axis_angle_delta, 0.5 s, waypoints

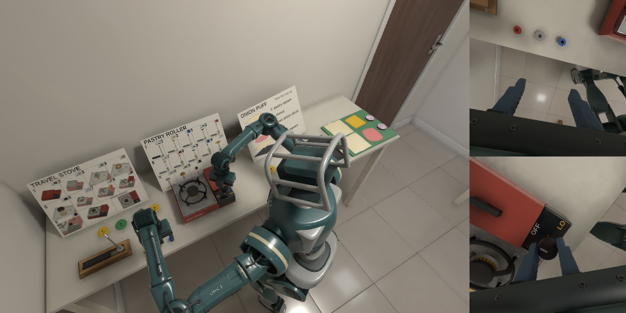R 382 42 125, 1 0 -100, -95 -32 -1, 29. L 401 397 162, 1 0 -100, -40 -92 -1, 69. Base. Camera -83 479 1101, 43 -49 -76, -79 -61 -5

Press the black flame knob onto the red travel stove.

right position: 0.0 0.0 -0.8; gripper: 0.0
